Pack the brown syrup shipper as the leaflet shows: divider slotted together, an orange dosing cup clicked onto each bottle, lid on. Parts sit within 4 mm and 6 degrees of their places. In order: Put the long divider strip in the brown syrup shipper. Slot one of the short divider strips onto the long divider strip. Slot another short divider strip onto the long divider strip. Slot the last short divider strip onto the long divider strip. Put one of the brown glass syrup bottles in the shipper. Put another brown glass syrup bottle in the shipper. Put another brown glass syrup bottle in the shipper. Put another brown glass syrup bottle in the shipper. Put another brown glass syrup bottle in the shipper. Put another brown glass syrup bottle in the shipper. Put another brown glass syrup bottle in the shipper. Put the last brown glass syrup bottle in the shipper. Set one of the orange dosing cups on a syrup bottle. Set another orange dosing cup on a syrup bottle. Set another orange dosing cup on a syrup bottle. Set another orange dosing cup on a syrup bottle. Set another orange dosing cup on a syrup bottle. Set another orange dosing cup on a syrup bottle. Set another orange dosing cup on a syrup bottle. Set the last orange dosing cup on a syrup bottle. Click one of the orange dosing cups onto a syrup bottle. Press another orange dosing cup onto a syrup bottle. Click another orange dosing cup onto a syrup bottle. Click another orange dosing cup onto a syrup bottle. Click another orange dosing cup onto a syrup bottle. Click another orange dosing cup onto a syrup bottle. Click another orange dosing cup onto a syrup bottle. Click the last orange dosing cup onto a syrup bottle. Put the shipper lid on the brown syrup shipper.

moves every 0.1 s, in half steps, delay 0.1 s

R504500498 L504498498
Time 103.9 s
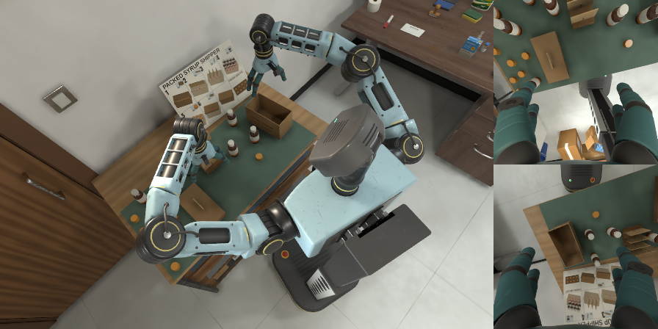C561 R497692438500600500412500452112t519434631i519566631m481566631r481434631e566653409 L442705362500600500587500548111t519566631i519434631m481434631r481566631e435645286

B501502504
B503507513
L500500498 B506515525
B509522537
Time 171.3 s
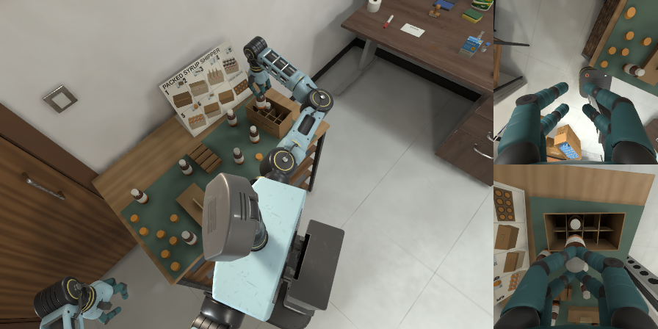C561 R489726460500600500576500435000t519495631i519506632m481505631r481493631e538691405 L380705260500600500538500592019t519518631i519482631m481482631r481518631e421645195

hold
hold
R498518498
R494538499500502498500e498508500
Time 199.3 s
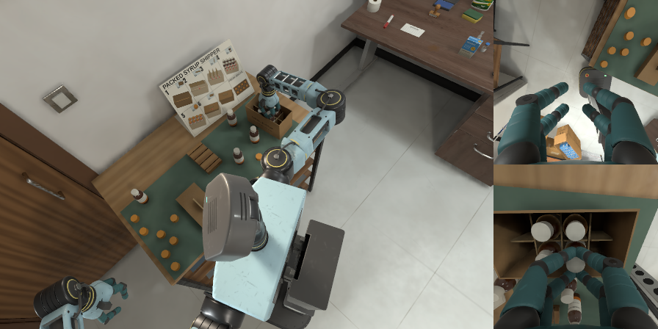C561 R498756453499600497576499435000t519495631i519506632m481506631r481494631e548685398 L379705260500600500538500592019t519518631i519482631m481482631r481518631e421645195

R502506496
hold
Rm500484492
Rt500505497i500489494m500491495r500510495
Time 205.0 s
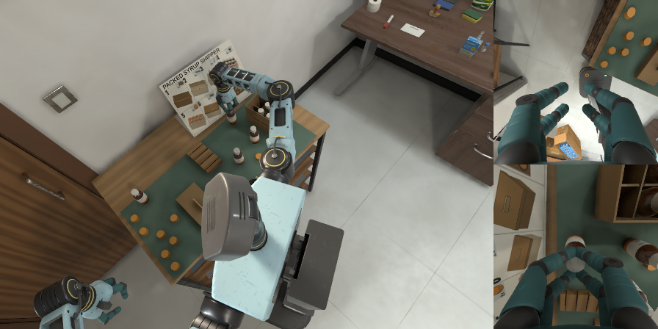C561 R450751464500600500576500435000t519494630i519505631m481506631r481494632e509688415 L379705260500600500538500592019t519518631i519482631m481482631r481518631e421645195

R528384505
R545392511
R562404520
R581428526
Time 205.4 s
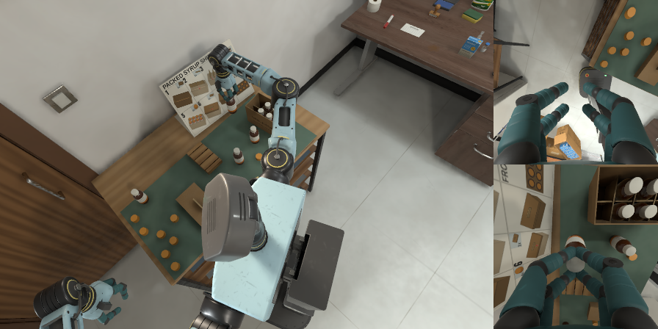C561 R455731466499600500576501435000t519494630i519505631m481506631r481494632e513684415 L379705260500600500538500592019t519518631i519482631m481482631r481518631e421645195

R597452530
R607478533
R607494533
R593508529
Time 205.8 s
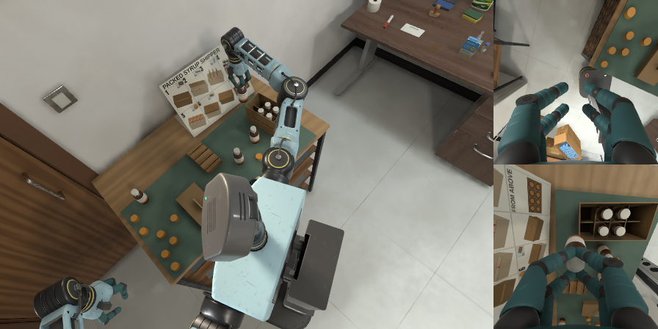C561 R473721472499600500576500435000t519494630i519505631m481506631r481494632e521683413 L380705260500600500538500592019t519518631i519482631m481482631r481518631e421645195

R574514523
R549518514
R528518505
R512512499
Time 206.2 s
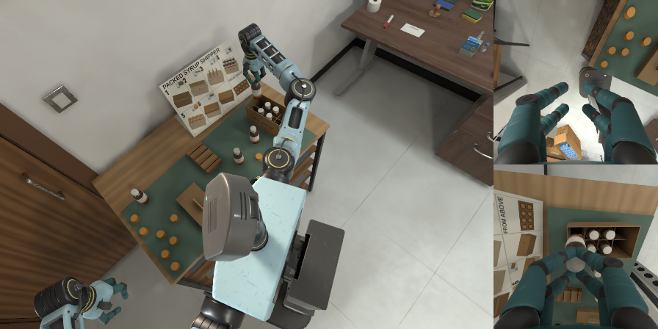C561 R485724476500600500576500435000t519494630i519505631m481506631r481494632e524684412 L380705260500600500538500592019t519518631i519482631m481482631r481518631e421645195

hold
hold
hold
R502518498
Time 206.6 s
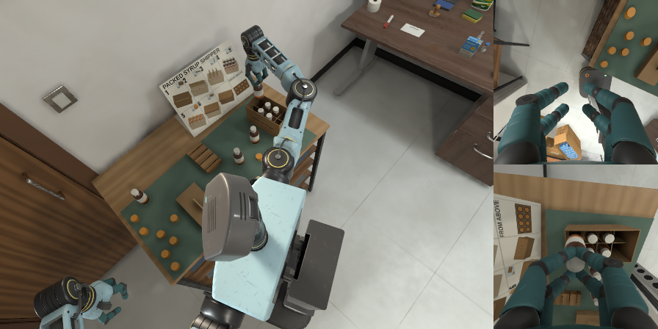C561 R486726476500600500576500435000t519494630i519505631m481506631r481494632e525684411 L380705260500600500538500592019t519518631i519482631m481482631r481518631e421645195

R502540500
R502552502
R502552504
R502548502
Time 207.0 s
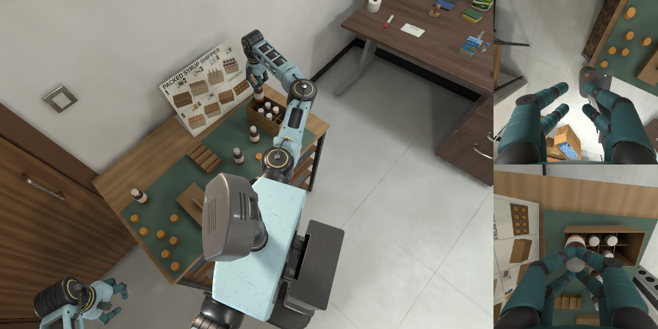C561 R487732477500600500576500435000t519494630i519505631m481506631r481494632e526684411 L380705260500600500538500592019t519518631i519482631m481482631r481518631e421645195

R502550498502500500500
R501558492506500501500
R499570488508500499500
R501570490e511510495
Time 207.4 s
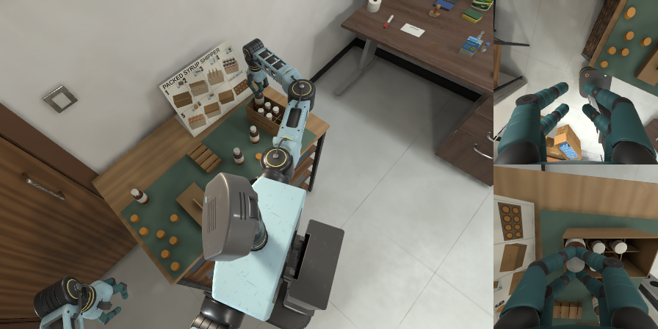C561 R486744477500600501576501435000t519494630i519505631m481506631r481494632e527685411 L380705260500600500538500592019t519518631i519482631m481482631r481518631e421645195

R501562494504500500500
R500548496
R500536496
R502520496
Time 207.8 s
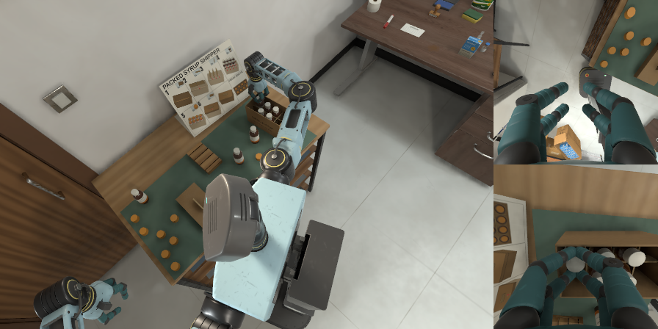C561 R486755477501600504576502435000t519494630i519505631m481506631r481494632e527687411 L380705260500600500538500592019t519518631i519482631m481482631r481518631e421646195

hold
hold
R502500498i500483491r500518491
R502500498t499506497i500488494m500488494r500512494
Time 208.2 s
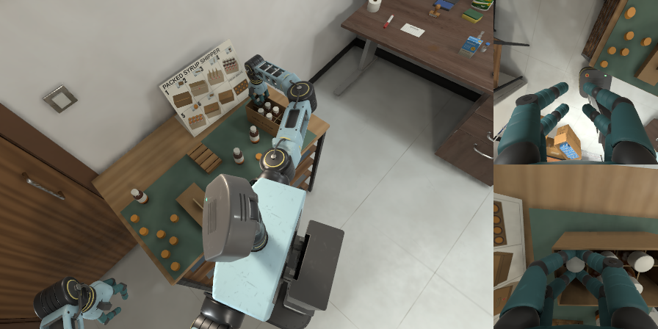C561 R486758476501600504576502435000t519494630i519505631m481506631r481494632e527687411 L380705259500600500538500592019t519518631i519482631m481482631r481518631e421645195

R502498496t499499500i500499498m500499498r500502498
R505492495t499494500i500506499m500506499r500494499
R505488495t500494501i500507500m500507500r500494500
R502488496t500494501i500507500m500506500r500493500
Rr500495500
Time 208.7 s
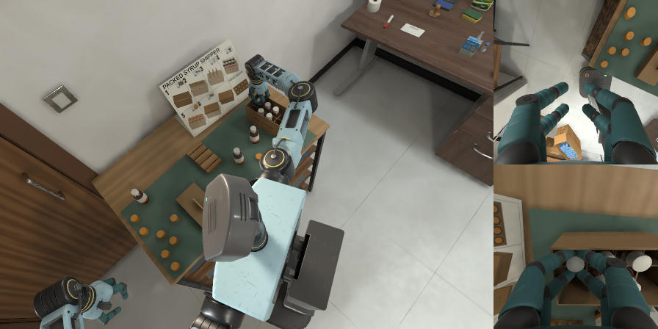C561 R487757476501600504576502435004t519490631i519509631m481509631r481490631e527687411 L380705260500600500538500592019t519518631i519482631m481482631r481518631e421645195

Rt500498500i500502500r500498500
hold
Rr500501500
R502494496t500498500i500501500m500501500r500499500
R501472494r500499500
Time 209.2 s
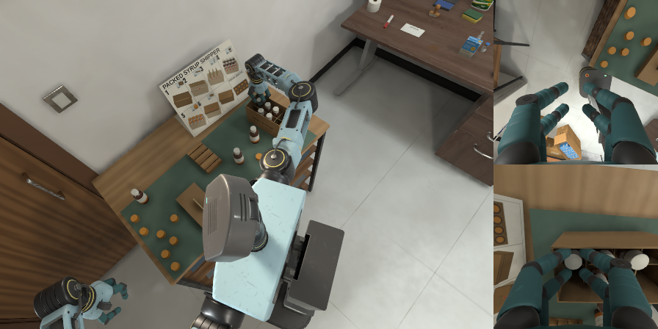C561 R487756476501600504576502435011t519486631i519513631m481513631r481486631e527687411 L380705260500600500538500592019t519518631i519482631m481482631r481518631e421645195

R495448487498500500500t500494500i500505500m500505500r500495500
R483440458496500502500t500496500r500496500
R469446424t500498500
R458460396496500500500
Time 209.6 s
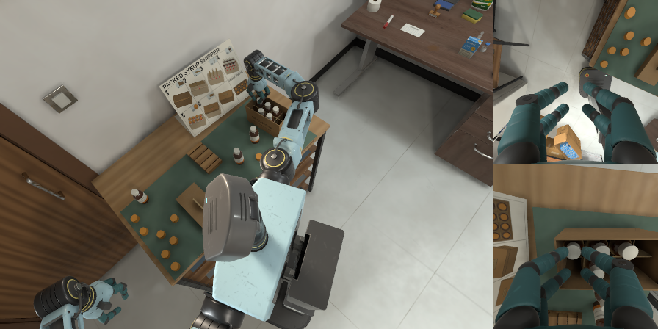C561 R485748472500600503576502435020t519481631i519517631m481517631r481483631e532685409 L380705260500600500538500592019t519518631i519482631m481482631r481518631e421645195

R453472386
R452482381
R450488381496500502500e524500487
R450492381e515506492
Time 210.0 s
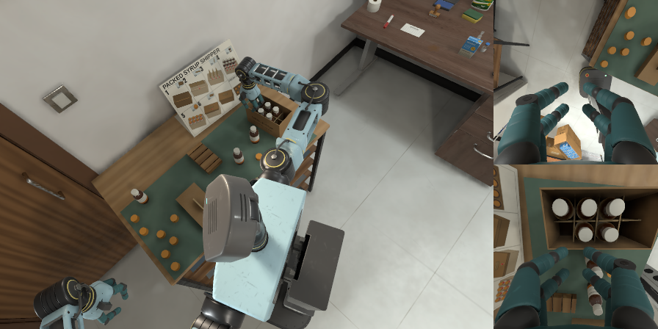C561 R477744455501600502576501435020t519482631i519518631m481518631r481482631e537684406 L380705259500600500538500592019t519518631i519482631m481482631r481518631e421645195

R452496381
R452498379
R452500379
R452502381
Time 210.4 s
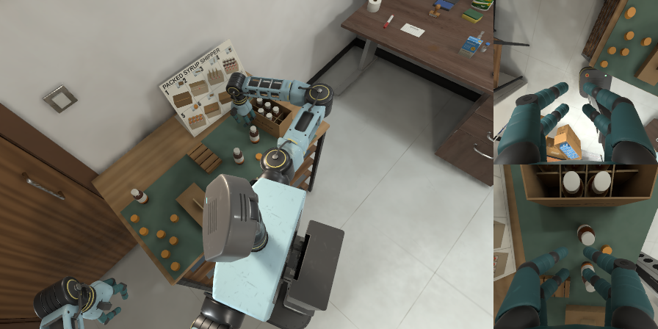C561 R468743434500600502576501435020t519482631i519518631m481518631r481482631e539684405 L380705260500600500538500592019t519518631i519482631m481482631r481518631e421645195

R453506386
R458510398
R466514415
R477518439
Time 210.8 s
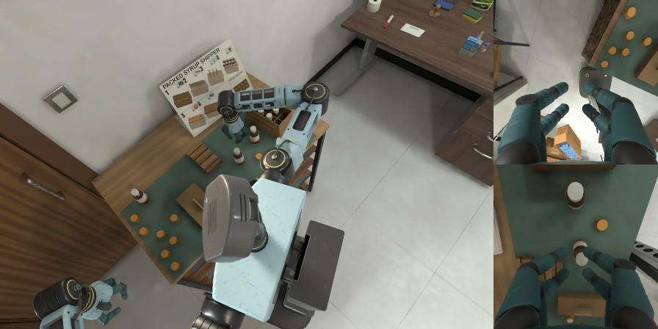C561 R459744412500600502576501435020t519482631i519518631m481518631r481482631e534684407 L379705259500600500538500592019t519518631i519482631m481482631r481518631e421645195

R486518462
R494512481498502500500
R499506492
hold
